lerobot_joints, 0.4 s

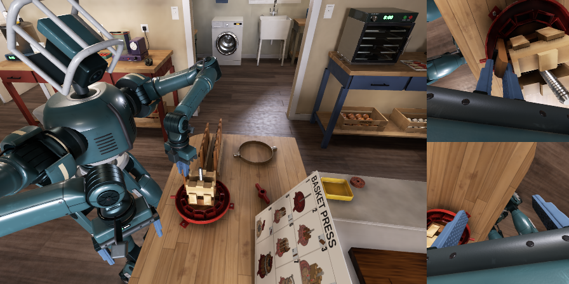R joints 134 61 -124 118 -70 85 85, 385 -272 1004, 1 1 -100, -57 -82 -1, 106. L joints 110 24 -105 120 -78 75 -12, 337 41 936, 2 -1 -100, 97 -25 2, 16. Torso joints 343. Base. Camera 665 -440 1504, -31 73 -61, 93 38 -2
{"right_j1.pos": 134.4, "right_j2.pos": 60.8, "right_j3.pos": -124.4, "right_j4.pos": 118.0, "right_j5.pos": -69.7, "right_j6.pos": 85.2, "right_j7.pos": 84.6, "right_grip.pos": 96, "left_j1.pos": 110.3, "left_j2.pos": 23.7, "left_j3.pos": -104.7, "left_j4.pos": 119.9, "left_j5.pos": -77.6, "left_j6.pos": 75.0, "left_j7.pos": -11.9, "left_grip.pos": 15, "t1.pos": 343.0, "forward.pos": 0.0, "left.pos": 0.0, "turn_left.pos": 0.0}

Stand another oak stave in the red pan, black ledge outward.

{"right_j1.pos": 134.4, "right_j2.pos": 60.8, "right_j3.pos": -124.4, "right_j4.pos": 118.0, "right_j5.pos": -69.8, "right_j6.pos": 85.2, "right_j7.pos": 84.6, "right_grip.pos": 96, "left_j1.pos": 111.9, "left_j2.pos": 24.0, "left_j3.pos": -102.7, "left_j4.pos": 119.4, "left_j5.pos": -75.0, "left_j6.pos": 76.8, "left_j7.pos": -12.6, "left_grip.pos": 14, "t1.pos": 343.0, "forward.pos": -0.2, "left.pos": 0.0, "turn_left.pos": 0.0}
